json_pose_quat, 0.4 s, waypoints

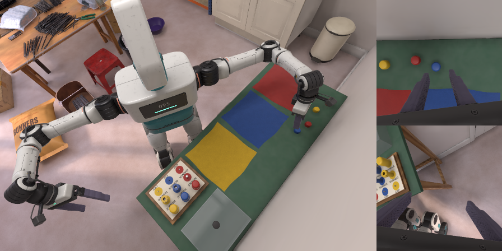R 410 -396 910, 20 35 -92, -6 -93 -37, 128. L 372 557 872, 19 14 -97, 57 -82 0, 46. Base. Camera 624 16 1702, -45 6 -89, 32 94 -10
{"right": {"position": [0.410, -0.396, 0.910], "rotation": [0.184, -0.977, 0.049, -0.091], "gripper": 0.128}, "left": {"position": [0.372, 0.557, 0.872], "rotation": [0.036, -0.948, -0.296, -0.114], "gripper": 0.046}, "base": [0.000, 0.000, 0.000]}

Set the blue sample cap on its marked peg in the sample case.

{"left": {"position": [0.383, 0.577, 0.813], "rotation": [0.038, -0.946, -0.302, -0.115]}}
